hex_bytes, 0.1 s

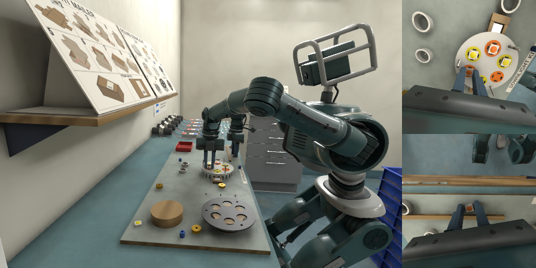R 188 367 1034, 0 100 0, 18 0 -98, 26. L 45 338 803, 0 100 -1, 100 0 -6, 17. Base. Camera 392, 1 25 97, 100 -3 0

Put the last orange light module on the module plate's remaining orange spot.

800800800800800800C46800800800800800800E9C800800800
